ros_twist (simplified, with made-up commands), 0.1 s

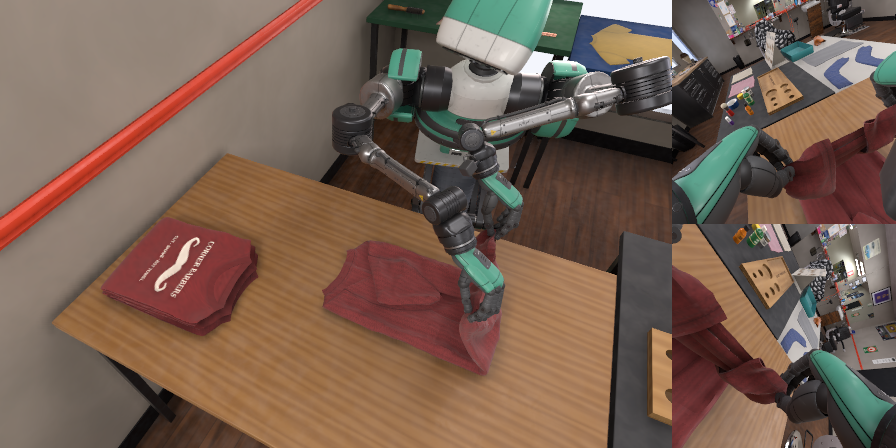R 670 14 1016, 39 -10 -92, 25 97 0, 0, tips 15 42 123, 22 58 126, 4 58 126, -12 52 122, -28 54 109. L 458 59 1021, 26 -5 -96, -22 -98 0, 0, tips 19 -44 123, 21 -58 126, 4 -56 126, -12 -50 122, -28 -52 109. Base. Camera 1146 -128 1746, -65 -17 -74, -22 97 -3

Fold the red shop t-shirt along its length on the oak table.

right_twist: {linear: {x: 0.000, y: 0.000, z: 0.000}, angular: {x: 0.00, y: 0.00, z: 0.00}}
right_gripper: {position: 0.000}
right_thumb: {thumb_x: 0.000, thumb_y: 0.000, thumb_z: 0.000}
right_index: {index_x: 0.000, index_y: 0.000, index_z: 0.000}
right_middle: {middle_x: 0.000, middle_y: 0.000, middle_z: 0.000}
right_ring: {ring_x: 0.000, ring_y: 0.000, ring_z: 0.000}
right_little: {little_x: 0.000, little_y: 0.000, little_z: 0.000}
left_twist: {linear: {x: 0.000, y: 0.000, z: 0.000}, angular: {x: 0.00, y: 0.00, z: 0.00}}
left_gripper: {position: 0.000}
left_thumb: {thumb_x: 0.000, thumb_y: 0.000, thumb_z: 0.000}
left_index: {index_x: 0.000, index_y: 0.000, index_z: 0.000}
left_middle: {middle_x: 0.000, middle_y: 0.000, middle_z: 0.000}
left_ring: {ring_x: 0.000, ring_y: 0.000, ring_z: 0.000}
left_little: {little_x: 0.000, little_y: 0.000, little_z: 0.000}
cmd_vel: {linear: {x: -0.057, y: -0.247}, angular: {z: -0.01}}
